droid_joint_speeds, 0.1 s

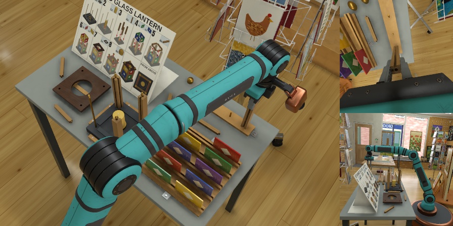R joints 13 22 69 0 89 78, 861 -186 148, 0 0 -100, 100 -1 0, 22. Camera 78 -397 1172, 46 32 -83, 62 -78 4

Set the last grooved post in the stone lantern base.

[0.00, 0.00, -0.19, 0.00, 0.20, 0.00, 1.00]
